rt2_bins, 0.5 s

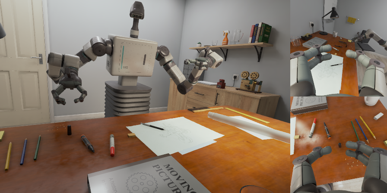R 500 -454 875, 72 -8 -69, -14 -99 -3, 32, tips 0 -25 129, 12 24 131, -12 24 131. L 597 102 1072, 21 -97 -14, -96 -23 17, 32, tips 0 25 129, 12 -23 130, -12 -23 130. Camera 1185 -468 1062, -86 46 -22, 46 88 7

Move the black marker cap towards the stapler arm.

0 133 127 94 124 143 128 192 128 128 128 128 128 128 128 128 128 128 128 128 128 128 128 191 128 128 128 128 128 128 128 128 128
